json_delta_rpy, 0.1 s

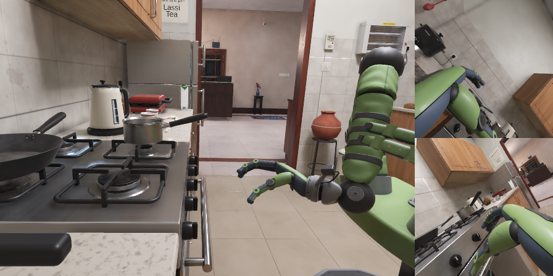R 587 113 874, 96 0 -30, 10 -94 33, 86, tips 15 -10 143, 23 91 144, 6 91 143. L 447 393 1060, 51 -85 13, -78 -52 -34, 118, tips 15 27 141, 23 -110 144, 6 -110 144. Camera 723 729 1147, -4 -97 -23, -100 4 3

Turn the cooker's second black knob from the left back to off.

{"right": {"position": {"x": -0.7, "y": -0.3, "z": 0.1}}}
